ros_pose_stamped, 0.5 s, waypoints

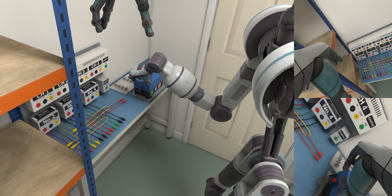R 605 -370 944, 0 -43 -90, 99 -15 8, 7, tips 24 38 134, 27 77 135, 9 54 86. L 495 152 1452, 0 0 -100, -100 0 0, 119, tips 21 14 152, 30 -130 154, 6 -130 154. Base. Camera 273 730 1651, 20 -79 -58, -96 -28 4
right_pose: {position: {x: 0.6050, y: -0.3702, z: 0.9444}, orientation: {x: 0.746, y: 0.629, z: -0.140, w: 0.168}}
right_gripper: {position: 0.0071}
right_thumb: {thumb_x: 0.0240, thumb_y: 0.0381, thumb_z: 0.1336}
right_index: {index_x: 0.0265, index_y: 0.0768, index_z: 0.1354}
right_middle: {middle_x: 0.0089, middle_y: 0.0544, middle_z: 0.0856}
left_pose: {position: {x: 0.4953, y: 0.1518, z: 1.4517}, orientation: {x: 0.707, y: -0.707, z: -0.001, w: 0.002}}
left_gripper: {position: 0.1190}
left_thumb: {thumb_x: 0.0214, thumb_y: 0.0135, thumb_z: 0.1519}
left_index: {index_x: 0.0300, index_y: -0.1296, index_z: 0.1536}
left_middle: {middle_x: 0.0058, middle_y: -0.1301, middle_z: 0.1545}
base: {forward: 0.0000, left: 0.0000, turn_left: 0.000}

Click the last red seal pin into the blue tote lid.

right_pose: {position: {x: 0.5828, y: -0.3452, z: 0.9923}, orientation: {x: 0.746, y: 0.629, z: -0.142, w: 0.165}}
right_gripper: {position: 0.0344}
right_thumb: {thumb_x: 0.0215, thumb_y: 0.0183, thumb_z: 0.1426}
right_index: {index_x: 0.0233, index_y: 0.0958, index_z: 0.1411}
right_middle: {middle_x: 0.0088, middle_y: 0.0540, middle_z: 0.0924}
left_pose: {position: {x: 0.4950, y: 0.1519, z: 1.4518}, orientation: {x: 0.707, y: -0.707, z: 0.002, w: 0.002}}
base: {forward: 0.0001, left: -0.0002, turn_left: 0.000}
